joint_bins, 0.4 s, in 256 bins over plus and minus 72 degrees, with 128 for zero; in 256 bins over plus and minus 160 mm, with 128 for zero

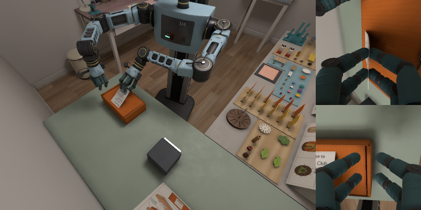R joints 81 51 -76 88 -96 90 -36, 548 -262 133, 10 8 -99, -30 -95 -10, 22, tips 19 -19 131, 19 19 131, -19 18 131, -19 -19 131. L joints 78 5 -92 99 -152 79 -98, 508 -129 132, 73 -24 -64, -61 19 -77, 0, tips 18 6 130, 19 -6 130, -19 -6 130, -19 6 130. Torso joints 657. Base. Camera 921 295 752, -52 -27 -81, -46 89 0

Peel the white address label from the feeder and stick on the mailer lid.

131 106 120 118 119 127 140 49 128 128 128 128 128 128 128 128 128 128 128 128 129 128 118 130 125 125 138 0 128 128 128 128 128 128 128 128 128 128 128 128 128 128 128 128
